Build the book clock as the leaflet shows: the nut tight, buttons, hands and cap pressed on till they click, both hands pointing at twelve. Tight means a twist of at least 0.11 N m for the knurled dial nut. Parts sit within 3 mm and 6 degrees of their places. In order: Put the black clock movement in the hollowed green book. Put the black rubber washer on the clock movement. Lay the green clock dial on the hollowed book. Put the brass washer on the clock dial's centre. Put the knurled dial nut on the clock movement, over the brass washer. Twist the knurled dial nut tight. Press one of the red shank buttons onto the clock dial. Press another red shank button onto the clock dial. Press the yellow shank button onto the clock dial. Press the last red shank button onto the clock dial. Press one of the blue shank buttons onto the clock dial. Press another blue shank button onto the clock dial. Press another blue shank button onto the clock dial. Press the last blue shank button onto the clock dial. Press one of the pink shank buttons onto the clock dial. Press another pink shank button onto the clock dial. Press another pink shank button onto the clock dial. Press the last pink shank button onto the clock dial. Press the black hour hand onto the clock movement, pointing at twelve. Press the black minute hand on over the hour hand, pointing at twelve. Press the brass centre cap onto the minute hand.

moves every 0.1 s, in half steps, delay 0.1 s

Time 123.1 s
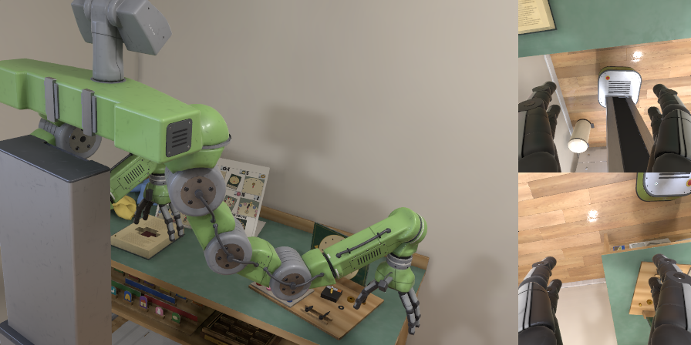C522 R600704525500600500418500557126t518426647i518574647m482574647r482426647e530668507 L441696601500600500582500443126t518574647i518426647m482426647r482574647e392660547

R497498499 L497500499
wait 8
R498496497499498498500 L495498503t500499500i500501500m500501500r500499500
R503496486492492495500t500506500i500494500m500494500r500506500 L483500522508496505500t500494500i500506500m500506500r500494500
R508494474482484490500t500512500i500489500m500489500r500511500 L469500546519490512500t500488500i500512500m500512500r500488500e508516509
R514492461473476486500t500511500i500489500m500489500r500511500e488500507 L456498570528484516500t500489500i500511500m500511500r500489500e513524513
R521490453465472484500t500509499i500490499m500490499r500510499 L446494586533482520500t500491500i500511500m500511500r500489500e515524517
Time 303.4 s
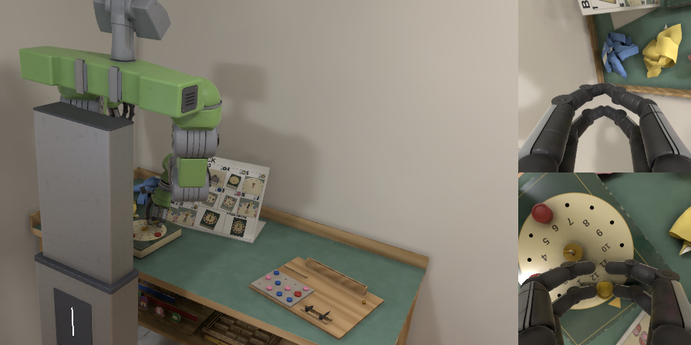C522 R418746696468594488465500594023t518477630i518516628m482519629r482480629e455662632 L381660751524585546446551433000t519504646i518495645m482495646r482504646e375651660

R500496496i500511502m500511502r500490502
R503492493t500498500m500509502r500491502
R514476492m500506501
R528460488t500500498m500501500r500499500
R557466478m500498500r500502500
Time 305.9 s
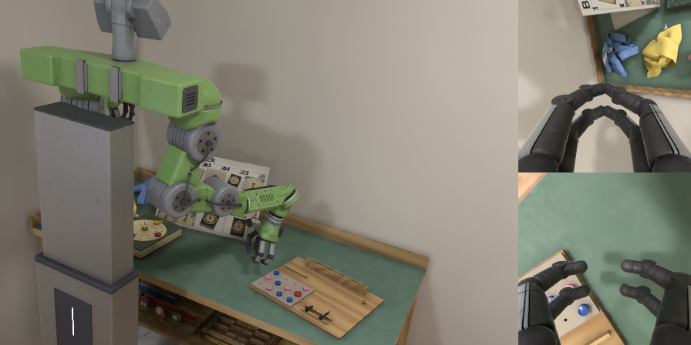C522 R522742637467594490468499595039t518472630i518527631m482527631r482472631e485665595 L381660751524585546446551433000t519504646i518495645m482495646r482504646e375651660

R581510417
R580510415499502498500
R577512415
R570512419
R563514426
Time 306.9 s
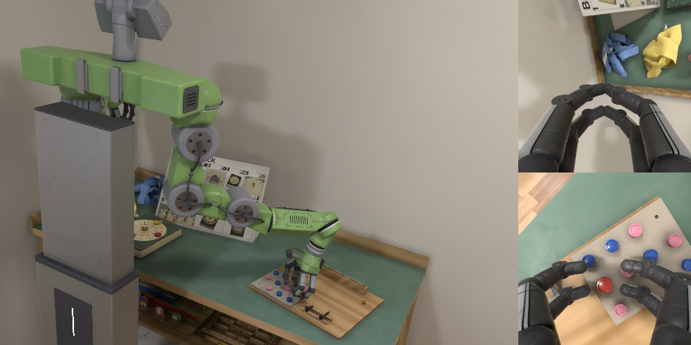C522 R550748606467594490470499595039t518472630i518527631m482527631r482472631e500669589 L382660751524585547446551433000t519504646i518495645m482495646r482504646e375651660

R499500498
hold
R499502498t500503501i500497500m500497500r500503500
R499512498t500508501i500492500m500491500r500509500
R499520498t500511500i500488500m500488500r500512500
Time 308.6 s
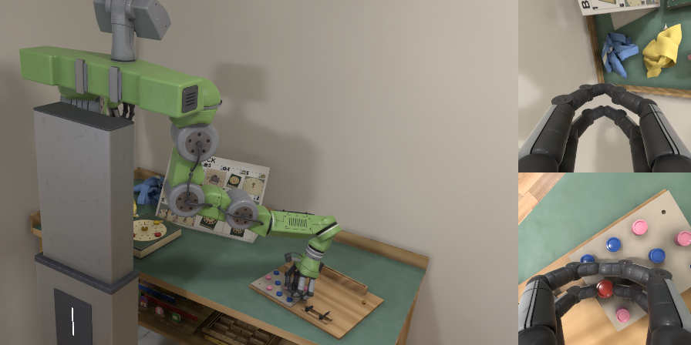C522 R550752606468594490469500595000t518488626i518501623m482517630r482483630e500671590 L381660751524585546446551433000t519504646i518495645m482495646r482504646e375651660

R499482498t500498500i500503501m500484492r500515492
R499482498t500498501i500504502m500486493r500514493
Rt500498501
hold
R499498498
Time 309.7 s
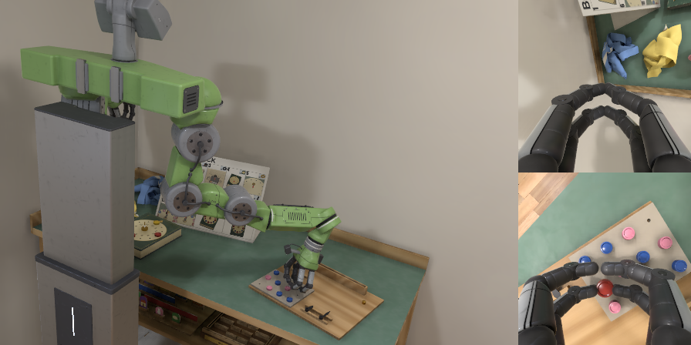C522 R547743611468594490470500595001t518486626i518503624m482517630r482483630e496666591 L382660751524585547446551433000t519504646i518495645m482495646r482504646e375651660

R438460583
R433468586
R428474587501502502500
R426476583r500516492
R422478584501502502500m500484492
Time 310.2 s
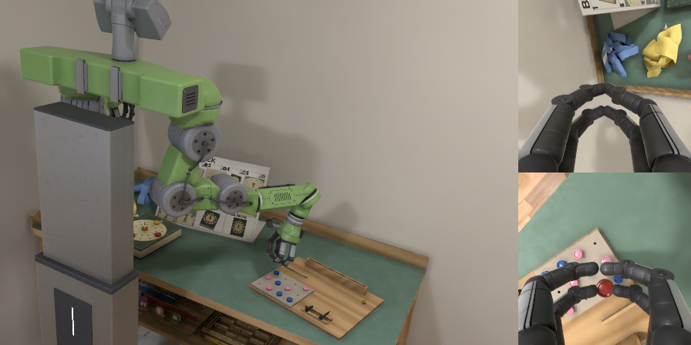C522 R530734633468594490471501596001t518486626i518503624m482517630r482483630e488660595 L382660751524585546446551433000t519504646i518495645m482495646r482504646e375651660

R420482580t500500501
R416484578501502502500i500501501
R413486577r500515492
R410488572502502503500m500485492
R408490569502502503500t500499500
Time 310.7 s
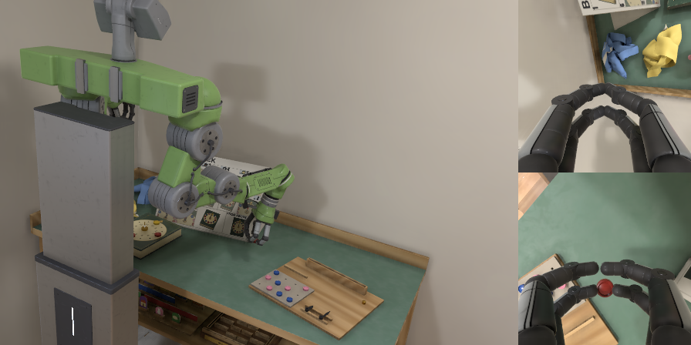C522 R511730652469594490472501596002t518486627i518504624m482517631r482483630e483657599 L381660751524585547446551433000t519504646i518495645m482495646r482504646e375651660

R404490566i500501500m500486492r500514492
R402492563501502502500m500486493r500514493
R402492558
R397494554501504502500m500485492r500515492
R395496551t500501500i500499500
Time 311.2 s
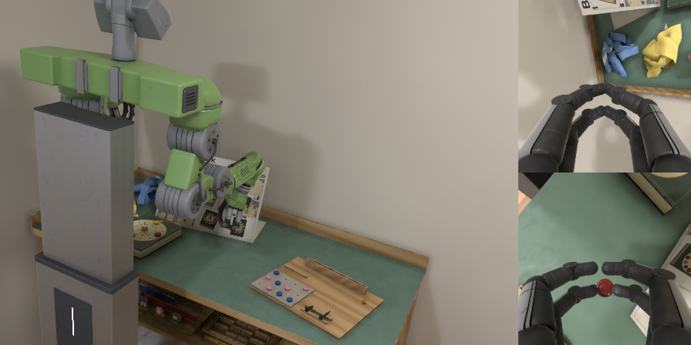C522 R486728670468594490473501596003t518485627i518505625m482517631r482483630e477656605 L381660751524585546446551433000t519504646i518495645m482495646r482504646e375651660

R395498546m500484491
R393500543i500499499r500516491
R391500539503502501500r500516492
R389502533i500500499m500485492r500515492
R389504529501502502500t500499500i500501501
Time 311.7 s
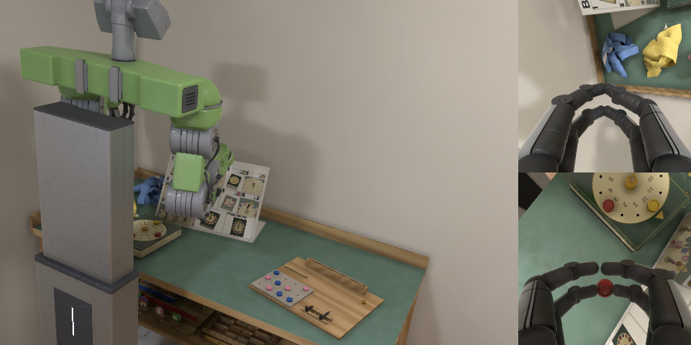C522 R455727683468594491474500597001t518486627i518504624m482517631r482483630e468655613 L381660751524585546446551433000t519504646i518495645m482495646r482504646e375651660

R389506524501502502500
R387508521
R387510518501502502500
R387514514
R387518509t500501500
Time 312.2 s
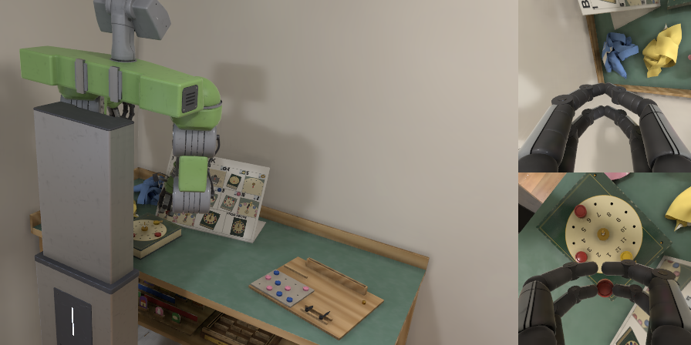C522 R428730689468594491476501597003t518485627i518504625m482517631r482483630e460656620 L381660751524585546446551433000t519504646i518495645m482495646r482504646e375651660

R387522506503502501500i500499500
R395530504
R412536501
R439538499
R462536499t500499500i500501500
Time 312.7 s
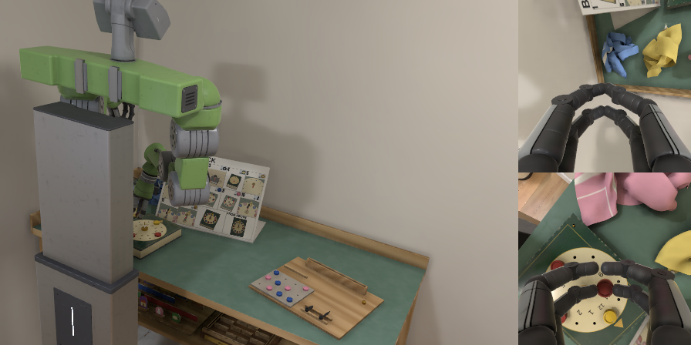C522 R399738691468594491476501597002t518486627i518504625m482517631r482483630e446657628 L381660751524585547446551433000t519504646i518495645m482495646r482504646e375651660

R485522498m500486493r500514493
R496506498
R501500497501502502500
Rm500485492r500515492
Ri500499500
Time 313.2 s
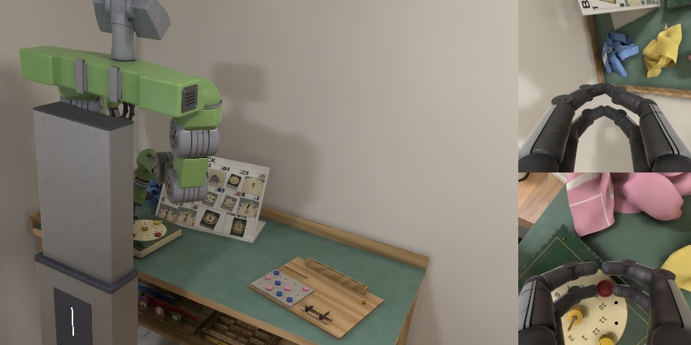C522 R395742691467594492477500597003t518485627i518505625m482517631r482483630e445659629 L381660751524585546446551433000t519504646i518495645m482495646r482504646e375651660

R501502497t500501500
R503508498m500484492
R503512498
R503516498m500485492
R502516499t500499500i500501500
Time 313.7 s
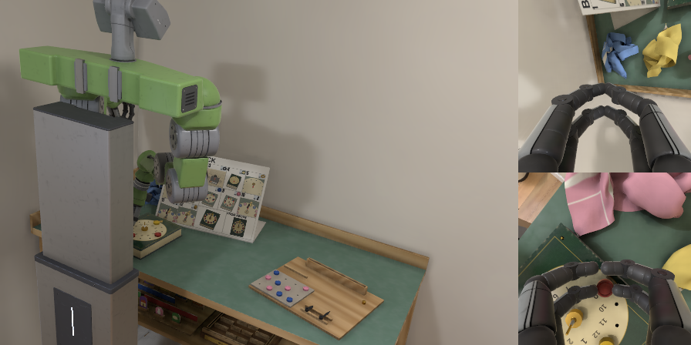C522 R396744691467594492477500597002t518486627i518504625m482517631r482483630e445660629 L381660751524585546446551433000t519504646i518495645m482495646r482504646e375651660

R501516497m500486492r500514492
R501516497m500486493r500514493
Rm500486493r500516493
Rt500502499i500498498m500484492r500518492
Rt500503499i500496498m500483492r500519491
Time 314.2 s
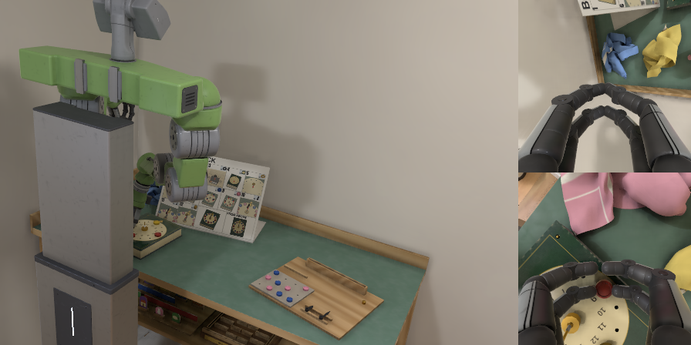C522 R396746692467594493478500597003t518485627i518505625m482517629r482481629e445660630 L381660751524585547446552433000t519504646i518495645m482495646r482504646e375651660

Rr500520491
Ri500498499
Rt501500500i500500501r500519491
Rt500499501i500501500m500484492r500519492
R501508495t500497502i500506502m500489495r500513495
R501504495t500492503i500515505m500500499r500503499
R502502496t500489504i500521507m500508502r500495501
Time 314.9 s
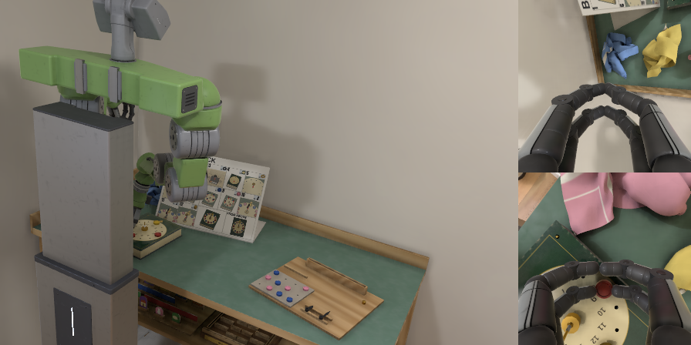C522 R396746692467594493478500597004t518485628i518505625m482517629r482481629e445660630 L381660751524585546446551433000t519504646i518495645m482495646r482504646e375651660

R502500496t500491503i500517505m500509502r500493501
R502496496m500509502r500493502
R501488495r500495501
R504466495r500499500
R514446496t500500499m500500501
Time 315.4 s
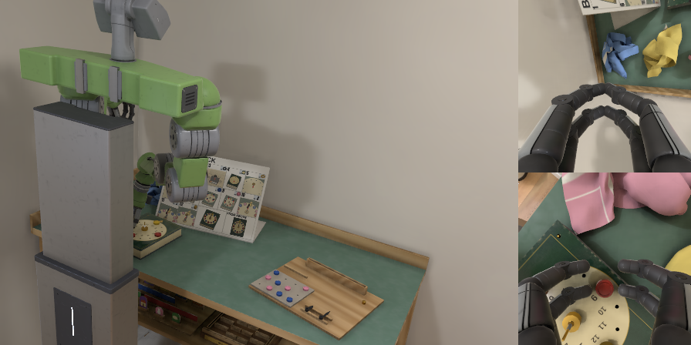C522 R396745691467594492477500597033t518475631i518524631m482526631r482474631e445660629 L381660751524585546446551433000t519504646i518495645m482495646r482504646e375651660

R544438495m500499500r500501500
R574442491m500498500
R597456487500498500500
R606468483
R610478481497498499500
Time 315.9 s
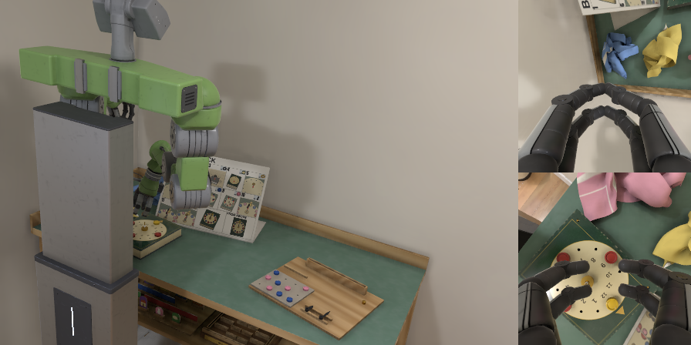C522 R412731690467594493477499597034t518475630i518525631m482525631r482475631e456655620 L381660751524585546446551433000t519504646i518495645m482495646r482504646e375651660

R611482479497496499500
R611488476
R612492473
R612494469499498498500
R610496465
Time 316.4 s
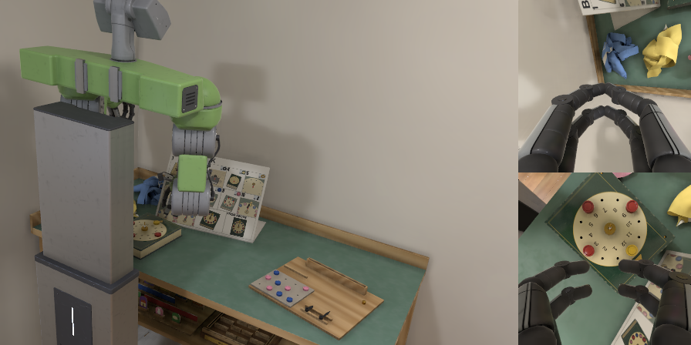C522 R441727684466594492475499597034t518475630i518525631m482525631r482475631e466654612 L381660751524585546446551433000t519504646i518495645m482495646r482504646e375651660

R610500462499498498500
R609502461
R608504459499498498500
R606506456499496498500
R604508452
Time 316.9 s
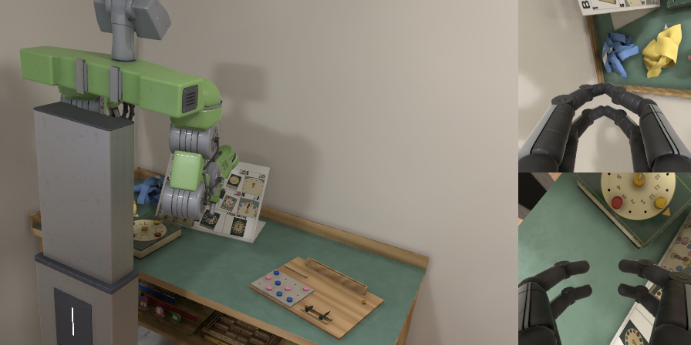C522 R467727676467594492474499597034t518475630i518525631m482525631r482475631e472656606 L381660751524585546446551433000t519504646i518495645m482495646r482504646e375651660

R605510449
R603512446
R601514442499498498500
R598516442499496498500
R597518440
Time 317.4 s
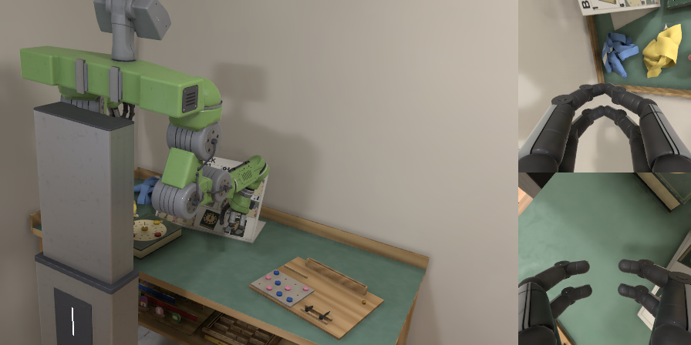C522 R497730661467594491473499596034t518475630i518525631m482525631r482475631e480658600 L381660751524585546446551433000t519504646i518495645m482495646r482504646e375651660

R594522439
R592526436499498498500
R591530434
R587536435
R577542438499498498500
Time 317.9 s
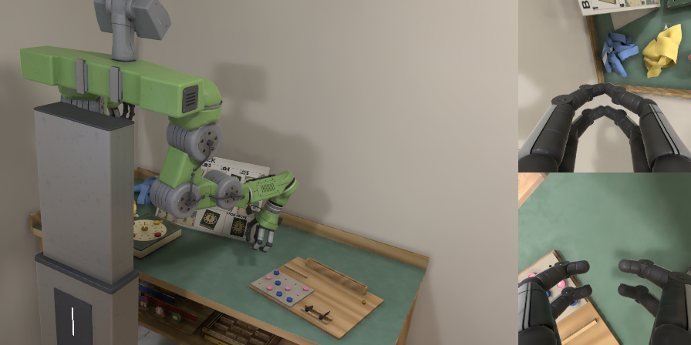C522 R521736645467594491471499596034t518475630i518525631m482525631r482475631e488662599 L381660751524585546446551433000t519504646i518495645m482495646r482504646e375651660

R563548446
R543548463
R524542478
R510524489
hold
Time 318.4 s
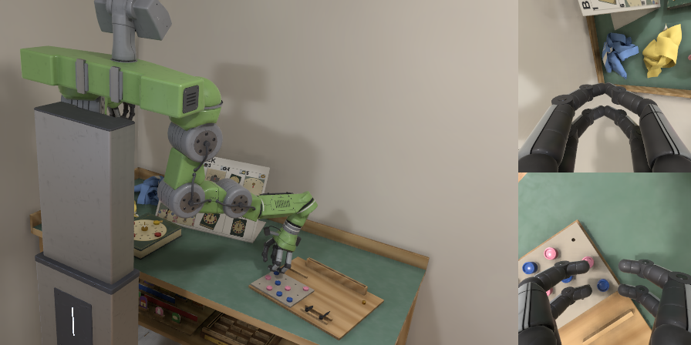C522 R533748635466594490470500595034t518475630i518525631m482525631r482475631e494668598 L382660751524585546446551433000t519504646i518495645m482495646r482504646e375651660

hold
R499500498
R499502498t500502500i500497500m500497499r500503500
R499512498t500508500i500492500m500491499r500508500
R499522498t500511501i500488500m500488500r500512500
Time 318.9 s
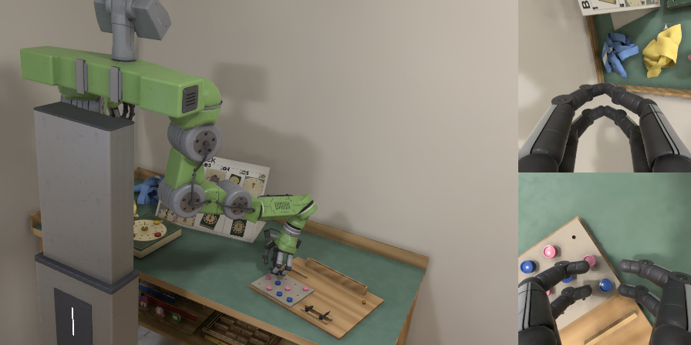C522 R533749635467594490470500595031t518476630i518523631m482524631r482476631e494668598 L381660751524585547446551433000t519504646i518495645m482495646r482504646e375651660

R500520500t500510500i500489500m500489500r500511500
R500510500t500507500i500495500m500495500r500505500
Rt500495499i500498498m500497498r500503498
R498504497t500499497i500491494m500489493r500512493
Rt500507493i500483488m500480487r500521487
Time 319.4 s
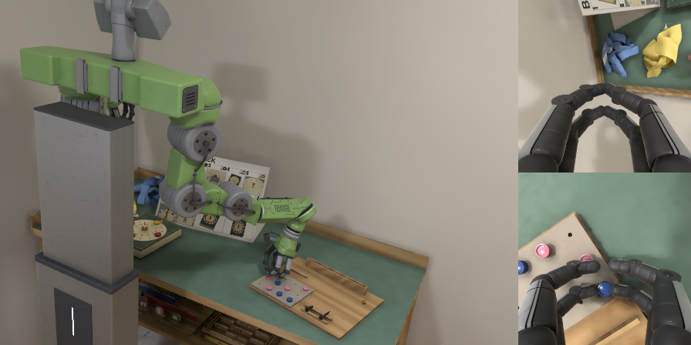C522 R533752635468594490470500595011t518484630i518512629m482515630r482484631e494669599 L381660751524585547446551433000t519504646i518495645m482495646r482504646e375651660

Rt500514491i500479485m500474482r500526482
Rt500510494i500486491
Rt500506496i500490494m500475483r500525483
Rt500505497i500491495m500476485r500524485
R501500497t500504498i500492495m500477486r500523486
R501494497t500503498i500493495m500479487r500521487
R497486499t500502499i500495496m500480488r500520488
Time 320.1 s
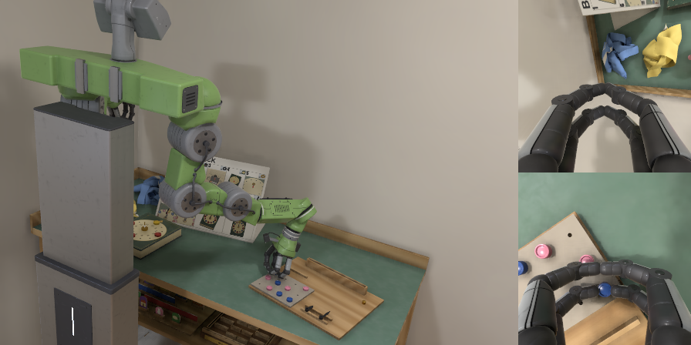C522 R533752635468594490470500595000t518490626i518502624m482515630r482485630e494669599 L381660751524585546446551433000t519504646i518495645m482495646r482504646e375651660

R490470506i500496497m500481489r500519489
R477460516t500501499r500518489
R453460530i500497498m500482490r500518490
R430466546t500501500r500517490
R414474556501502502500i500498498m500483490
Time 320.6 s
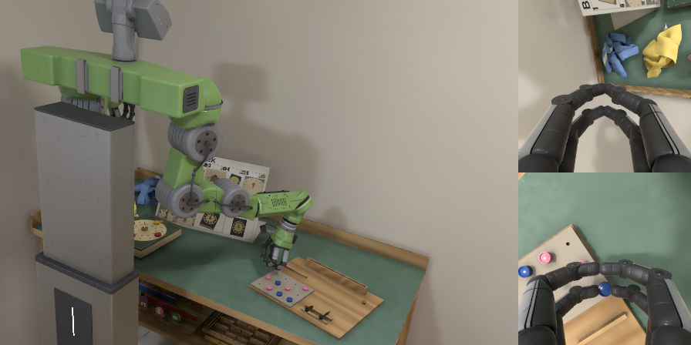C522 R526744640468594490470500595000t518489626i518501624m482515630r482485630e489665598 L382660751524585547446551433000t519504646i518495645m482495646r482504646e375651660

R405480556
R402482554501502502500
R399484553501504502500
R396486548
R396488543
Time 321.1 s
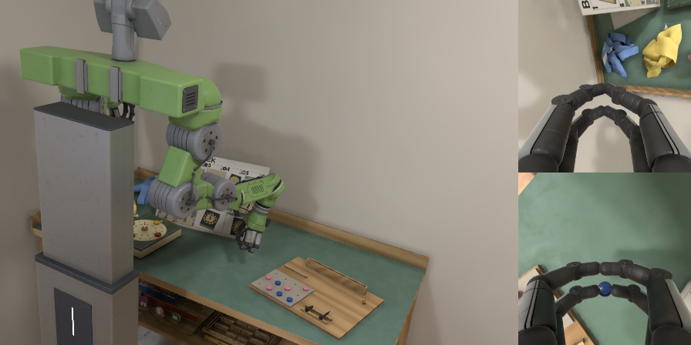C522 R501739655468594491472500596000t518489626i518502624m482515630r482485630e479662598 L381660751524585546446551433000t519504646i518495645m482495646r482504646e375651660

R394490537499502503500
R390492535
R390494530501504502500
R390494526
R389494521
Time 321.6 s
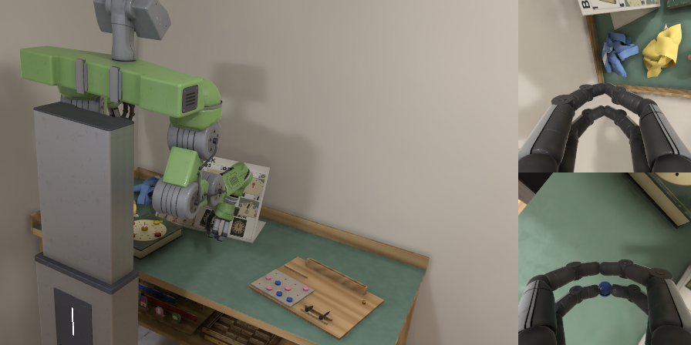C522 R473737665468594491474501597000t518489626i518502624m482515630r482485630e472660598 L381660751524585546446551433000t519504646i518495645m482495646r482504646e375651660

R386498516502502503500
R386500512502504503500
R386502507
R385504503501502502500
R388506499501502502500
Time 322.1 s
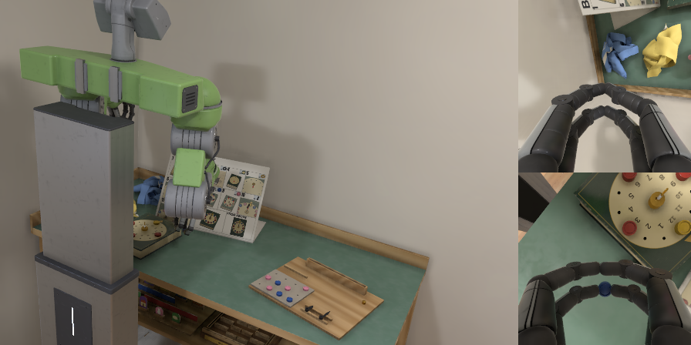C522 R443737669467594492476500597000t518489626i518502624m482515630r482485630e465661599 L381660751524585546446551433000t519504646i518495645m482495646r482504646e375651660

R396510497
R407516492499502503500
R430520492
R454522493501502502500
R476516495
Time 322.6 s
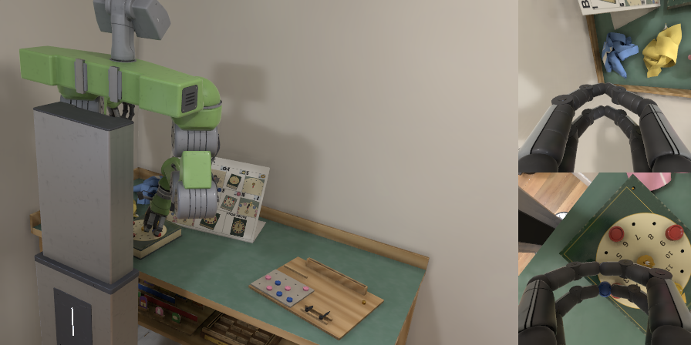C522 R419740668467594492477501597000t518489626i518502624m482515630r482485630e460663601 L381660751524585546446551433000t519504646i518495645m482495646r482504646e375651660

hold
hold
hold
R501506497
R501512497
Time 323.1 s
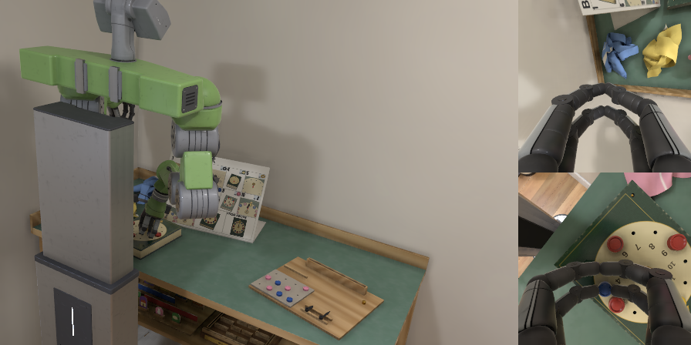C522 R417742668467594492478500597000t518489626i518502624m482515630r482485630e460663601 L381660751524585546446551433000t519504646i518495645m482495646r482504646e375651660

R502516499
R502516499
R501518497
R501516497
Rm500483491
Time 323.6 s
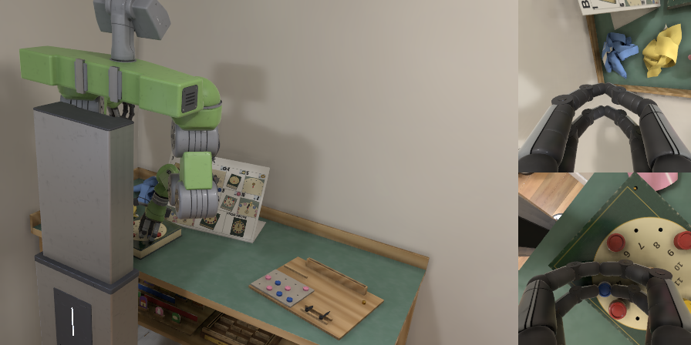C522 R417746668467594492478500597000t518489626i518502624m482515629r482484630e460665602 L381660751524585546446551433000t519504646i518495645m482495646r482504646e375651660

Rt500502499i500497498m500483491r500519491
R502512496t500503498i500496497m500482490r500519490
Rr500520490
hold
Ri500495497m500481490
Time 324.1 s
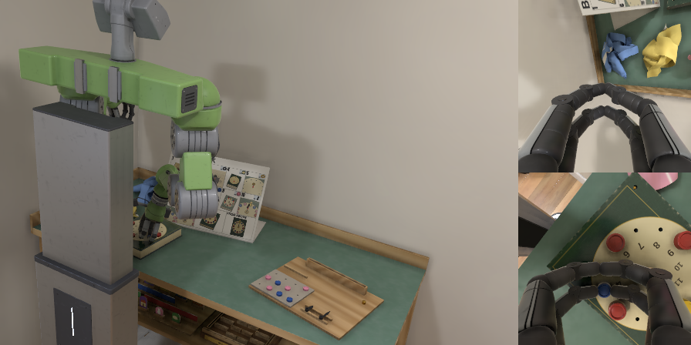C522 R417746668467594493478499598000t518489626i518502624m482515629r482484629e459665602 L381660751524585547446551433000t519504646i518495645m482495646r482504646e375651660

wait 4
R502508496
R502504496t500499500i500501500m500487493r500515493
R502502496t500493503i500512504m500499498r500503498
R502500496t500487505i500522506m500509501r500493501
R502498496t500488505i500521506m500511502r500490502
R502490496m500511502r500490502
R510474497500498500500m500505501
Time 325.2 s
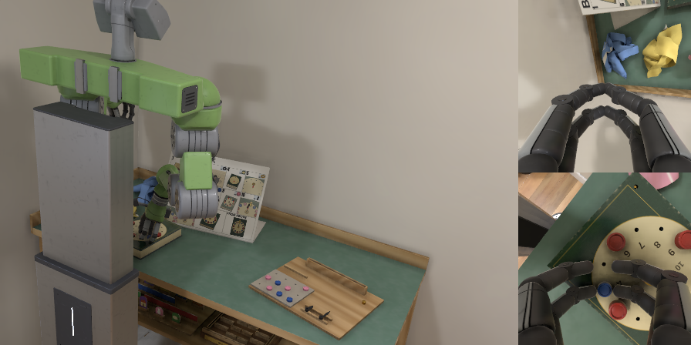C522 R418746668467594492478500598029t518476631i518522630m482523630r482478630e460665602 L381660751524585546446551433000t519504646i518495645m482495646r482504646e375651660

R526460496500494500500t500499499i500502500m500501500r500498500
R559468493500484500500r500501500
R589482489500476500500
R605494484500472500500
R610496481500470500500
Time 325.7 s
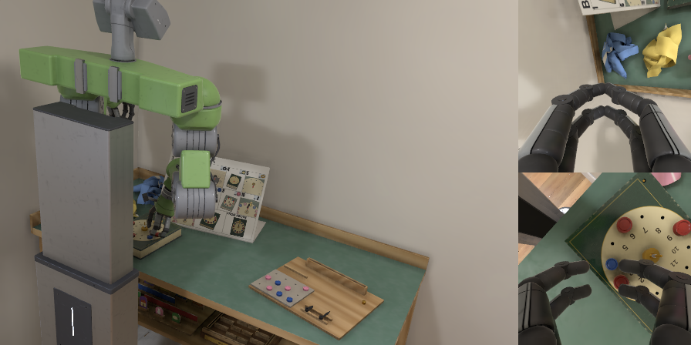C522 R429739667468594490468499595034t518475631i518525631m482525630r482475631e463662600 L381660751524585546446551433000t519504646i518495645m482495646r482504646e375651660

R611500479499468498500
R608500475499468498500
R609502472499468498500
R607504469499468498500
R607504464499468498500
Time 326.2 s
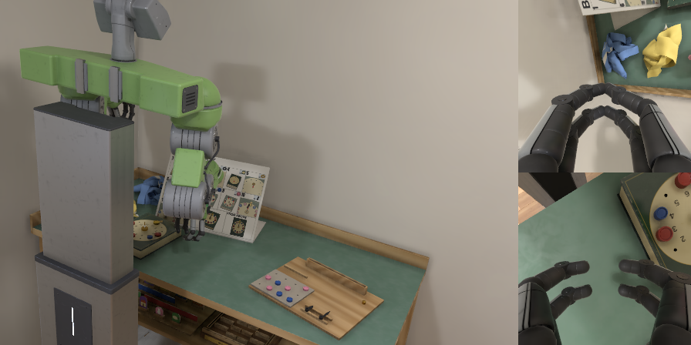C522 R461739661472594480441499580034t518475631i518525631m482525630r482475631e470662598 L381660751524585546446551433000t519504646i518495645m482495646r482504646e375651660

R606504463499470498500
R605506458499470498500
R603506455499468498500
R601506451501468497500
R599506448501468497500
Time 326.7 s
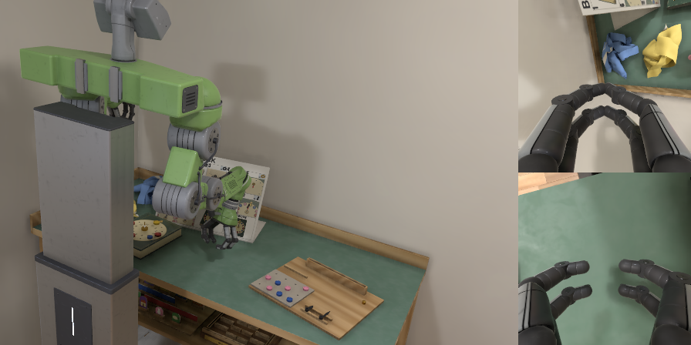C522 R485740651477594474422499563034t518475631i518525631m482525630r482475631e474664597 L381660751524585546446551433000t519504646i518495645m482495646r482504646e375651660

R597508445499468498500
R596510443499470498500
R595510441500470496500
R593510438500470496500
R591510434499468498500
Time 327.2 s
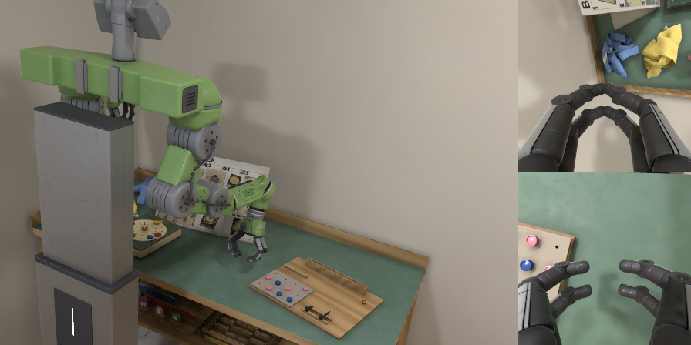C522 R514743636486594469407499537034t518475631i518525631m482525630r482475631e478669594 L381660751524585546446551433000t519504646i518495645m482495646r482504646e375651660

R587512432499470498500
R581514436499472498500
R572516441500474496500
R555516451500480496500
R535516465499486498500
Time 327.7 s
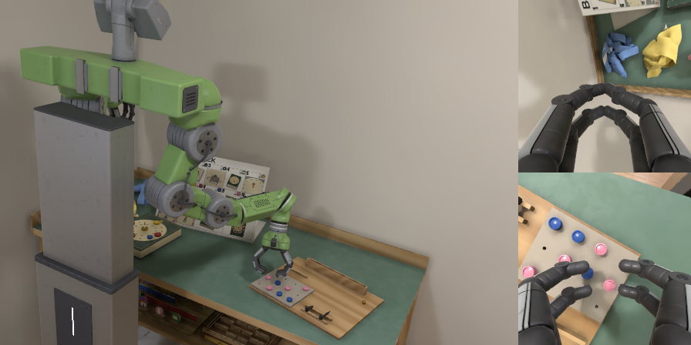C522 R535747619494594466401499513034t518475631i518525631m482525630r482475631e481675591 L382660751524585546446551433000t519504646i518495645m482495646r482504646e375651660

R519510482499492498500
hold
hold
hold
hold
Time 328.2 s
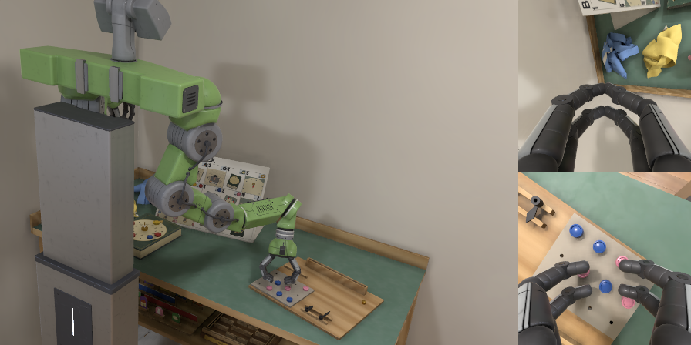C522 R538748616496594466400499508034t518475631i518525631m482525630r482475631e481676590 L382660751524585546446551433000t519504646i518495645m482495646r482504646e375651660

hold
R499500498
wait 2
R497512499t500506500i500494500m500495500r500506500
R498522501t500511500i500489500m500489500r500511500
R498520501t500511500i500488500m500488500r500512500
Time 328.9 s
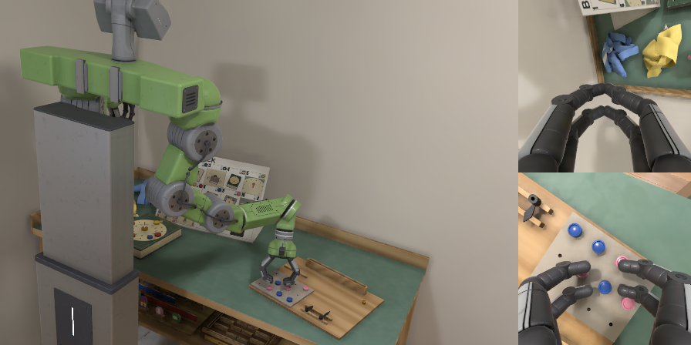C522 R538751616496594465400499508024t518480631i518520631m482521631r482480631e481677591 L381660751524585546446551433000t519504646i518495645m482495646r482504646e375651660

R500510500t500508500i500495500m500493500r500505500
R499504498t500505500i500495500m500501500r500500499
Rt500497499i500494497m500493497r500507497
Rt500502495i500486491m500484491r500517491
R501502497t500508491i500480484m500476484r500525484
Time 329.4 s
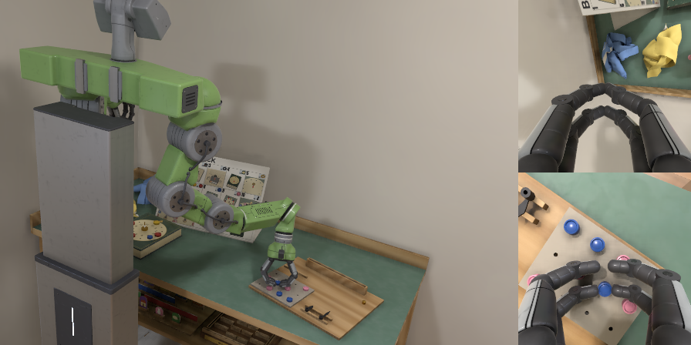C522 R538752617497594466400500508008t518486630i518510629m482516630r482484630e482677591 L381660751524585546446551433000t519504646i518495645m482495646r482504646e375651660

Rt501510492i500483487m500475483r500526483
Rt501506496i500490494m500475484r500525484
Rt500506497
R499500498i500489493m500475483r500525483
R499494498i500490493m500475484
R497486499t500504498i500491494m500477485r500523485
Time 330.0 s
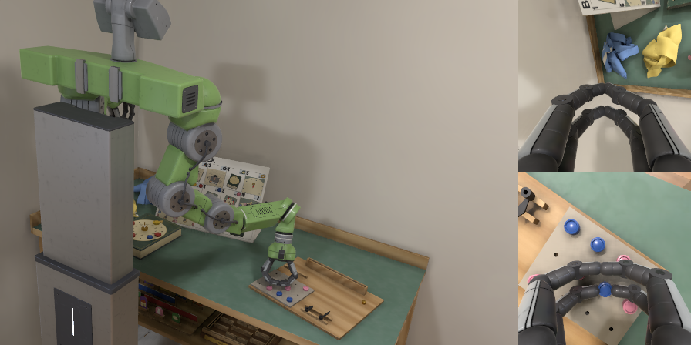C522 R538752617497594466400500508000t518490625i518502625m482515630r482485630e481677591 L381660751524585546446551433000t519504646i518495645m482495646r482504646e375651660

R492474510500496500500t500503499i500493495m500479487r500522487
R482468525500490500500t500502499i500494496m500480488r500520488
R464472545500484500500t500501499i500495496m500481489r500519489
R449480563500476500500i500496497m500482490
R438484576500472500500t500501500r500518490
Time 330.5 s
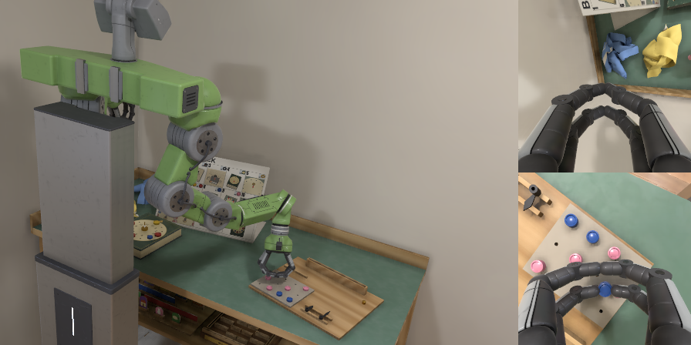C522 R533746624500594465400500499000t518489626i518502625m482515630r482485630e479674592 L381660751524585547446551433000t519504646i518495645m482495646r482504646e375651660

R433486579501470502500i500497498m500483490
R429488580501468502500r500517490
R427490576501468502500i500498498
R423490574501468502500t500501499m500483491
R420490573501468502500m500484491
